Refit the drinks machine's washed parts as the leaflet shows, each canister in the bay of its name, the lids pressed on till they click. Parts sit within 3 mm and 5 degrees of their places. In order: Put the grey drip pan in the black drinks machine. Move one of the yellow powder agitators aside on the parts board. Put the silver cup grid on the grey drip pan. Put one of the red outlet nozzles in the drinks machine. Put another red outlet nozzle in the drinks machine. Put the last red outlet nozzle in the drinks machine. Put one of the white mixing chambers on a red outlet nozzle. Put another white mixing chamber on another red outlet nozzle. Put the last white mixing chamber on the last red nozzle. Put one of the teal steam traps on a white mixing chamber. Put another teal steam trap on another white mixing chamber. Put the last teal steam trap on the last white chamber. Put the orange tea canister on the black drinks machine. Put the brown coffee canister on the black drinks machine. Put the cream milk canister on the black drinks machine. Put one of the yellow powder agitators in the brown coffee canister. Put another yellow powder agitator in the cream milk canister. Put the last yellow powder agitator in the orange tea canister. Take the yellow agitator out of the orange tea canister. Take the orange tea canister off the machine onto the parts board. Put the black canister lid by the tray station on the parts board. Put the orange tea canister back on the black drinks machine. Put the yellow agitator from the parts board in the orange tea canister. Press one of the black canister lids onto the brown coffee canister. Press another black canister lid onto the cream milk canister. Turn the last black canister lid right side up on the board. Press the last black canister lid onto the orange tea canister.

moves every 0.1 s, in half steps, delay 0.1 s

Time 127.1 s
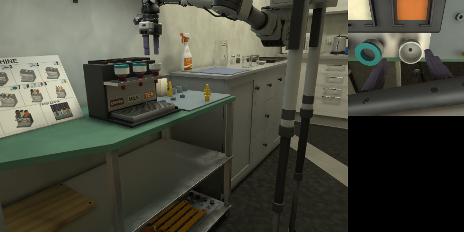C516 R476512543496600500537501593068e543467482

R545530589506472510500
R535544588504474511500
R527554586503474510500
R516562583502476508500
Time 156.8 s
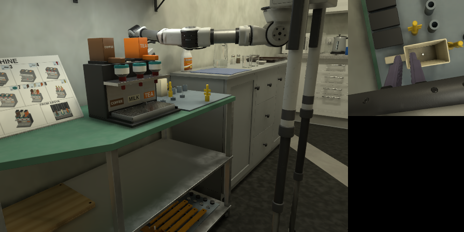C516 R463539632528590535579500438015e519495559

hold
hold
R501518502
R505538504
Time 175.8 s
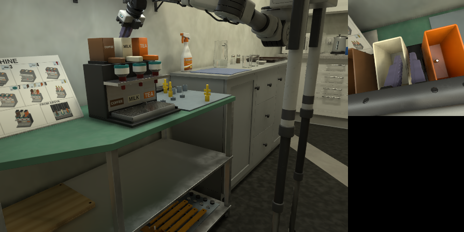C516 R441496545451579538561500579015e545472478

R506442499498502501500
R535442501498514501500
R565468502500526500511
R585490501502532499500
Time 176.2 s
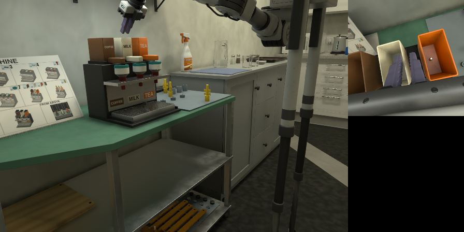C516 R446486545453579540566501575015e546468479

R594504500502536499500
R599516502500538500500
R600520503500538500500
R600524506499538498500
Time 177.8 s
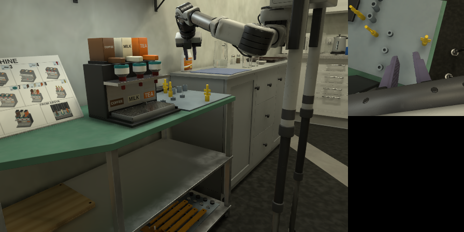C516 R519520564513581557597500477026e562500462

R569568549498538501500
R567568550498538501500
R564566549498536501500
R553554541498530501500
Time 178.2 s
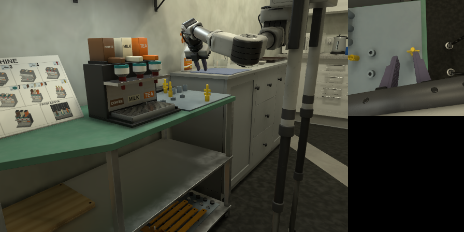C516 R533535575528582550587501451026e557508466

R540540530500522500500
R520522516500512500500
R507508505
hold
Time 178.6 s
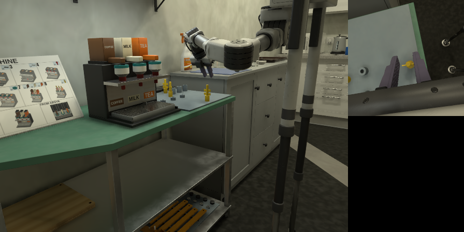C516 R540542580534582545580500439026e552512471

hold
hold
hold
R496520500500502500500
R494538501
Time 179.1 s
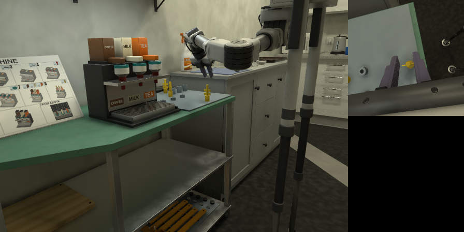C516 R540544580534583545579500439026e552512471

R496546500
R497542499
R500536500
R500532500
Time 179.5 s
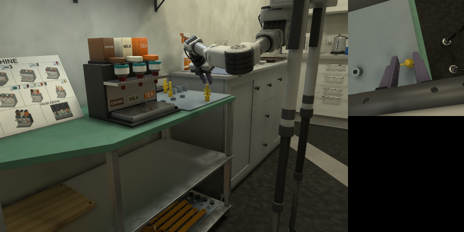C516 R539553580534582545579500439026e553517472

R500520500
hold
hold
R500498500500500500474
hold
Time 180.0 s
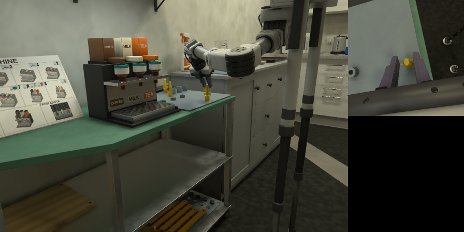C516 R539555580534583545579500439026e553518472

R500500500
hold
hold
hold
hold
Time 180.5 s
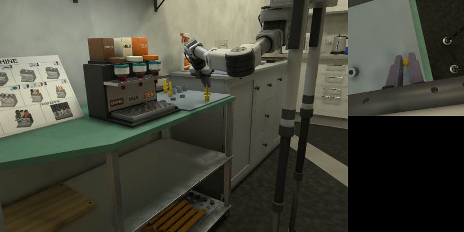C516 R539555580534583545579500439011e553518472

hold
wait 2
R500488500
R496474497
R484454484500494500500
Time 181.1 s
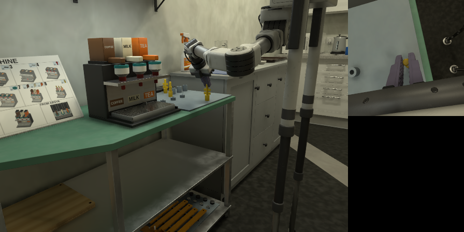C516 R539553580534583545579500439011e553517471

R467436470502486499500
R454428455503478496500
R446428448503476496500
R440430442503474498500
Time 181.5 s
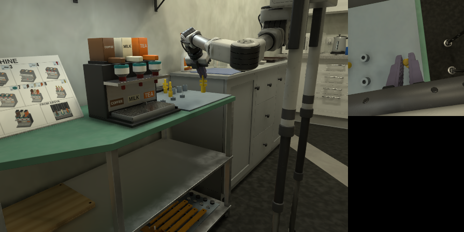C516 R530539571529581550587500450011e558510466

R437432441503472498500
R437432441503472498500
R436432439503472498500
R436432439503472498500
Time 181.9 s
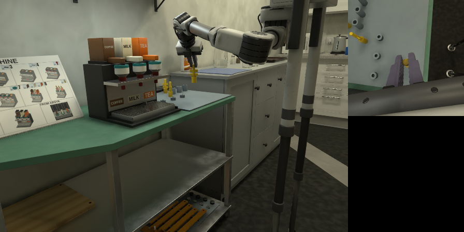C516 R517524559519580558595500469011e564504462

R435434438504470500500
R435434438504470500500
R435434438506470499500
R435434438508470498500
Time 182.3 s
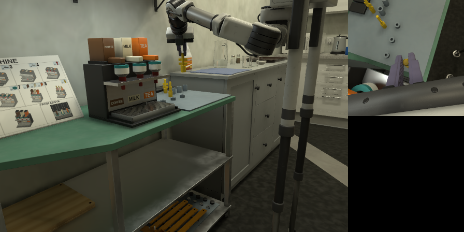C516 R504509546507577563599500490011e567498459

R433436437509468500500
R433438437507468501500
R430440436505468502500
R429440434505468502500
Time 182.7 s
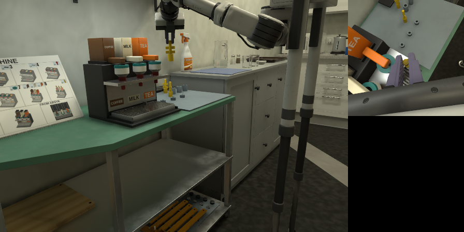C516 R490496532492573567599500512011e568493459

R426442434505468502500e499462503
R424444435504468503500e491458508
R422444438504468503500e488456511
R415444447504466503500e478458517
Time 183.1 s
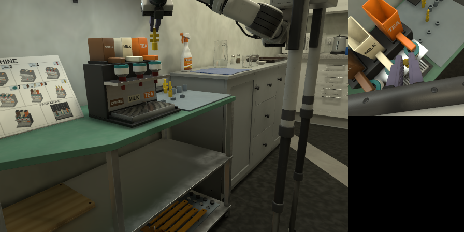C516 R477485520478571567595500532011e567487459

R408448455504464503500e472460523
R401452471505462504500
R394458486505462504500
R388466505505462504500
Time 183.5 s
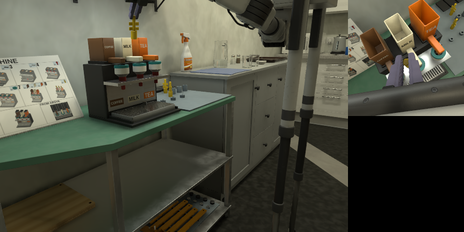C516 R455473511458568560582500557011e558476466

R388474517505464504500
R395486525503466505500
R405498526503470505500
R428514522497478499500
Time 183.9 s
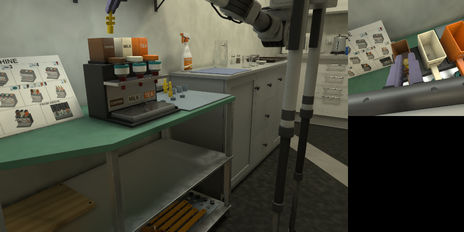C516 R433469515443565551566499575011e547471477

R452526517492486493500
R474532515489494488500
R484536512487498485500
R487536510486500483500
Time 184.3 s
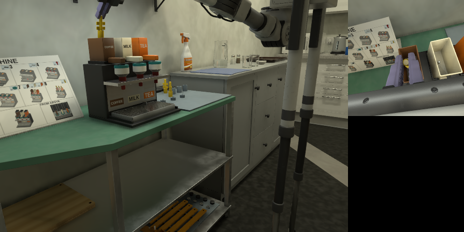C516 R426475518445572543561500579011e540468485

R487534510486500483500
R489532509487500485500
R491528508488500486500
R496516505
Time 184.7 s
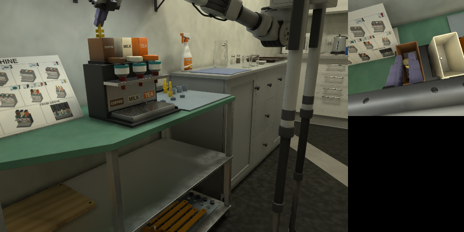C516 R424481519453581536561500579011e536467492

hold
hold
hold
R501526502501500502500
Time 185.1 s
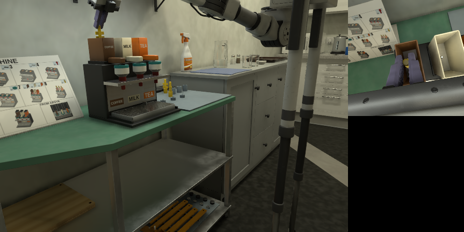C516 R423482520455582535561500579011e534466495

R504550503502500503500
R503556501
R503548501
R501542502
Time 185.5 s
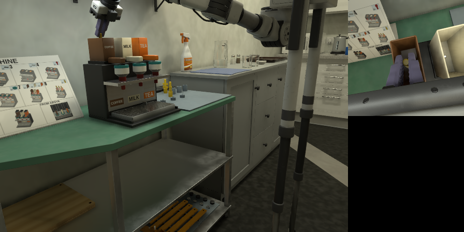C516 R424492520454581535561501579011e536472489

R501534502
R500520500
hold
hold
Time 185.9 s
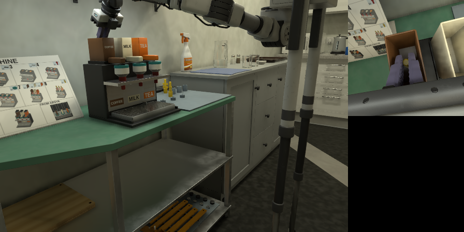C516 R424497520454581535561501579011e537474487

R501500502500500500510
R501500502500500500505
hold
hold
R500500500
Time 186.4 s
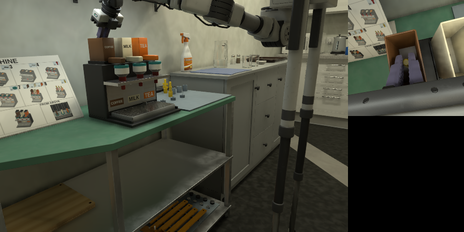C516 R424497520453581535561501579019e537474487

hold
hold
hold
R500472500
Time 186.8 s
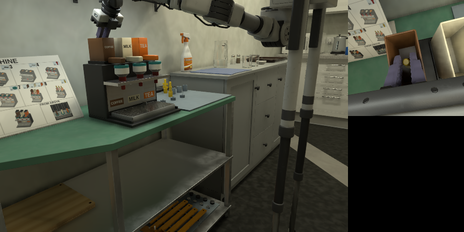C516 R424497520454581535561501579016e537474487

R503444505500502500500
R521440529501508502500
R543458556502516503510
R558476575505522504500
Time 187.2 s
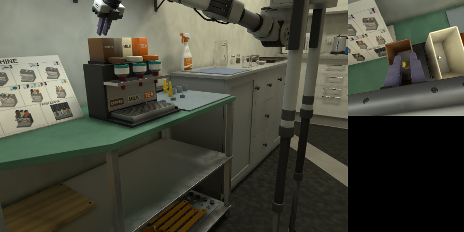C516 R428487526455581538566501575016e538470488

R566486585506524503500
R569494590506526503500
R569498594506528503500
R569500594506528503500
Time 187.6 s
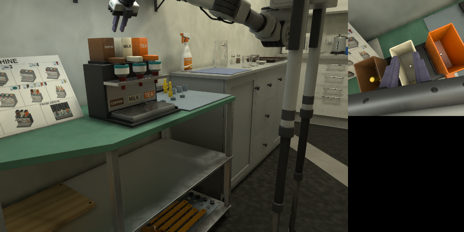C516 R442485545460578549578501562026e542471482

R569502594506528503500e506506490
R567504595504528503500e497506499
R564506597503530501500e489512509
R557512599502532499500e478512522
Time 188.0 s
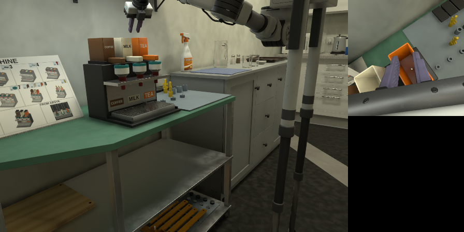C516 R455486565470576558589501545026e542473481

R553518599499532498500e471512530
R548528597499532498500e462516539
R540540597499534498500
R536554592499534498500
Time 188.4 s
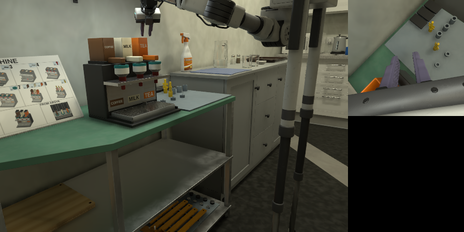C516 R465492585485576563597500523026e535476489

R534560589500534500500
R533564587500534500500
R531566584500534500500
R530570582498534501500
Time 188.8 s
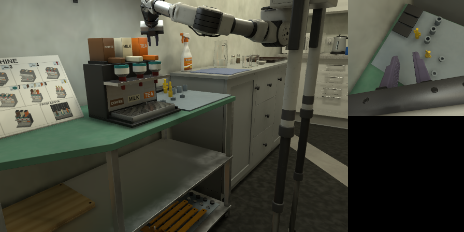C516 R471503602499577564600500502026e529482497

R526570579498534501500
R524572580497534499500
R522574580496534500500
R521576578495534503500
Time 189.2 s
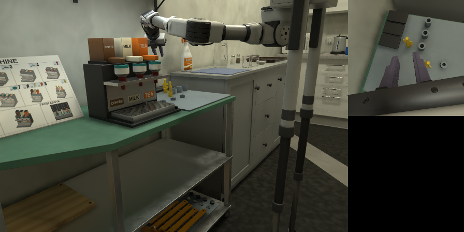C516 R476518619515578561597500477026e522490511

R519574574495536503500
R516576574495536503500
R513576573493534504500
R511566560493530504500
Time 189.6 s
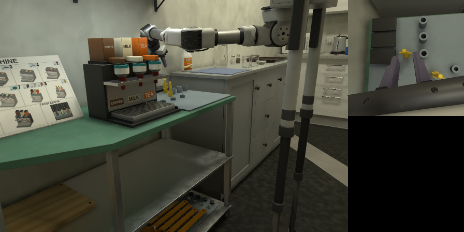C516 R480536636530581551586500450026e517498535

R508548546495522503500
R502524524499512503500
R500508509
hold
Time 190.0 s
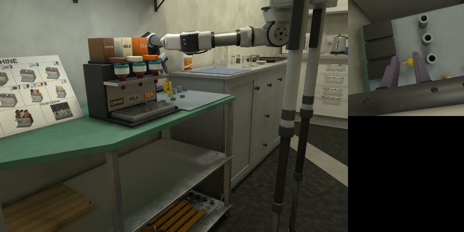C516 R481543643534582546580500440026e517500545

hold
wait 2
R499498498
hold
hold
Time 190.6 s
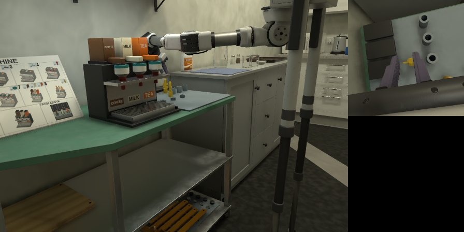C516 R481542642533582546580500441026e517500545

hold
R505518502498504501500
R508538502498508501500
R506546503499506498500
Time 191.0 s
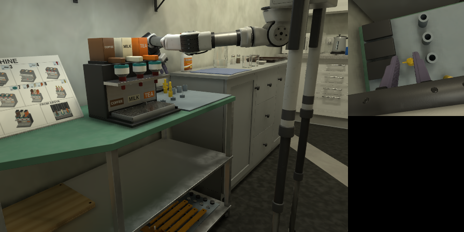C516 R482546643534583544579500438026e517502546

R503540501
R500534500
R500530500
hold
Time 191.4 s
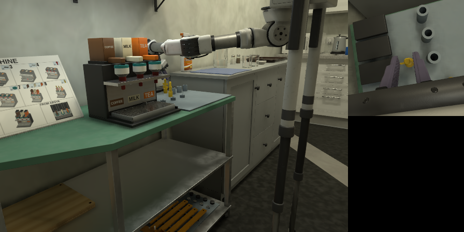C516 R482553643535583544578500438026e518505547

R500508500
R500500500
R500500500500500500474
hold
hold
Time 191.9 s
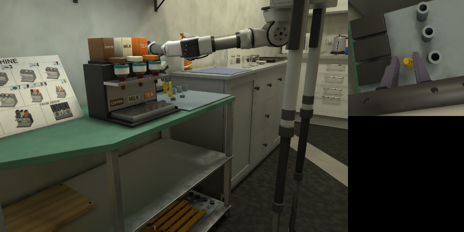C516 R482555643535583544578500438026e518506547

hold
hold
hold
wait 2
R500488500
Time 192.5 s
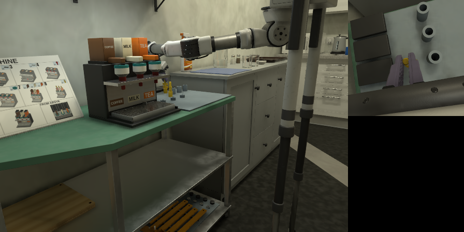C516 R482555643535583544578500438011e518506547

R500474496
R502450478502492499500
R505432456502484499500
R506422437503478498500
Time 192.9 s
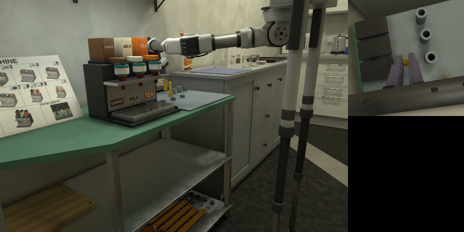C516 R482545638533582546582500442011e517502539

R507424427503474498500
R508428420505470497500
R506428416505470497500
R507428414505470497500
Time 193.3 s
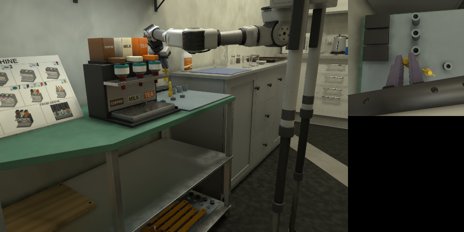C516 R484530622523580555592501460011e520497516

R508428415505468497500
R508430415505468497500e541466406
R506430416505470497500e548464409
R503430416508470498500
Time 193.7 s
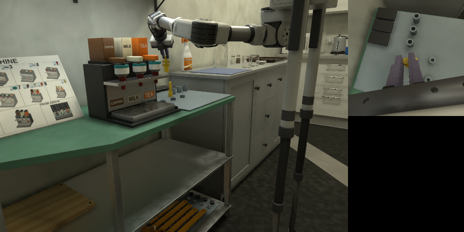C516 R486515604510578562598501483011e529490496

R502430414508470498500
R500436410508470498500
R497436408506472499500
R494440407504472500500
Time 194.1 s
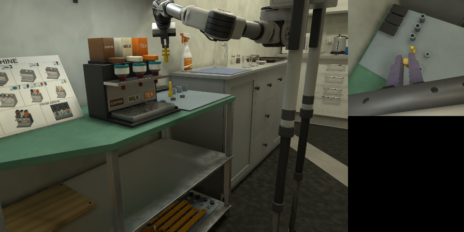C516 R486501586497574567600500505011e541486479

R493442405504474500500
R492446404504474500500
R488446401504474500500
R485446403504472503500
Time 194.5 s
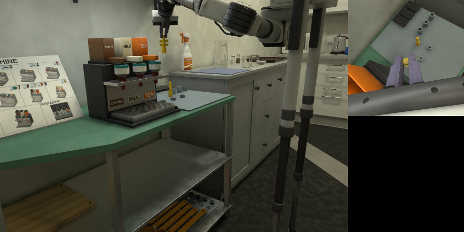C516 R485491568485572568598500521011e551483470

R479446404504470503500
R468446406503468501500
R455446411504468500500
R436450423505464502500
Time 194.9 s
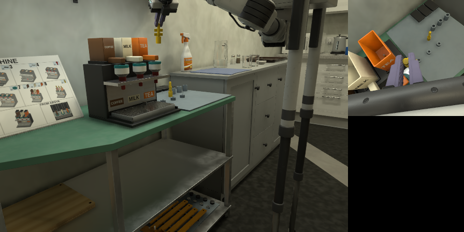C516 R478478546468570564589500545011e563478463

R419456438505462504500
R402464461505462504500
R390474479505462504500
R388486492503464505500
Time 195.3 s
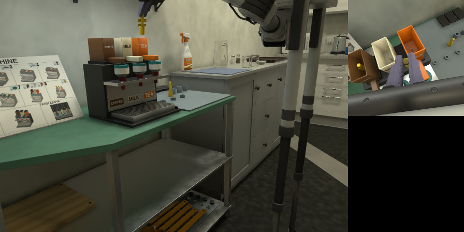C516 R459470536450566556574499567011e560471466

R397498496501468506500
R422514500498478501500
R447526504494486494500
R468532509489494488500
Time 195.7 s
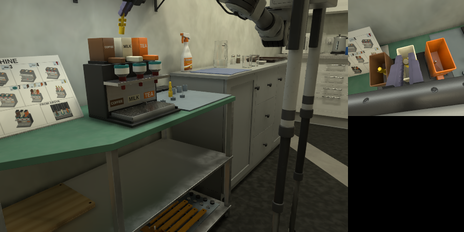C516 R443472535442567546562500578011e552468474

R483534510487498485500
R488536511486500483500
R490536510486500483500
R490532510487500485500
